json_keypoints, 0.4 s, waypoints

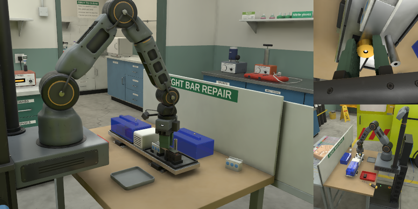R 438 -72 93, 0 0 -100, 86 51 0, 23. Base. Camera -241 -951 513, 57 79 -23, 81 -58 2
{"arm": {"points": [437.2, -72.7, 213.0, 419.0, -83.5, 92.9, 456.0, -61.5, 93.1]}, "base": [0.0, 0.0, 0.000]}

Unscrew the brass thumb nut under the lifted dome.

{"arm": {"points": [437.3, -73.3, 213.0, 426.3, -97.6, 92.9, 448.6, -48.3, 93.1]}, "base": [0.2, 0.0, 0.000]}
